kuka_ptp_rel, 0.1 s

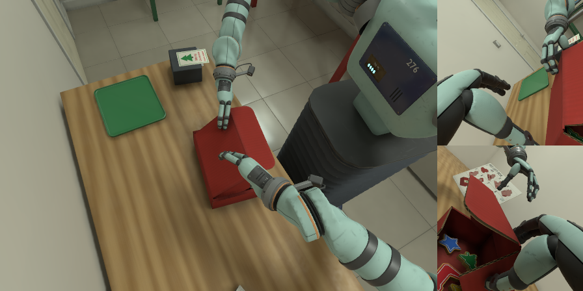R joints 77 66 -93 109 1 8 76, 468 -80 151, 15 45 -88, 36 80 47, 57, tips 13 4 105, 17 75 105, 3 71 105. L joints 51 63 -44 110 102 -41 1, 494 109 224, 15 -41 -90, -51 75 -43, 81, tips 13 10 103, 18 -89 104, 4 -89 105. Torso joints 301. Base. Camera 628 312 759, -17 -45 -87, -96 28 5

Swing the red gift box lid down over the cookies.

R: GRIP(54.2)
L: PTP_REL {A1 1.63, A2 -1.28, A3 -1.05, A4 4.57, A5 -10.27, A6 -6.86, A7 20.15}
